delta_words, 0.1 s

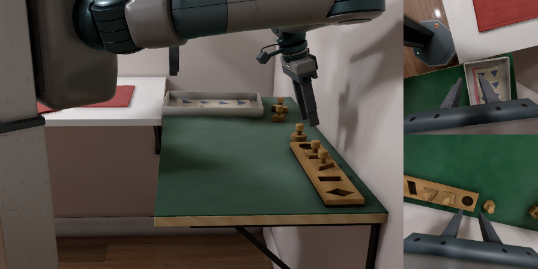R 283 375 1200, 29 96 4, -15 0 99, 48. L -84 319 1517, 0 100 0, 4 0 100, 48. Base. Camera 466, 0 33 94, 100 -1 0

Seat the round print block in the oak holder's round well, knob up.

R left 3 down 5 away 57 cw 4 L right 0 tipaway 0 B500500500
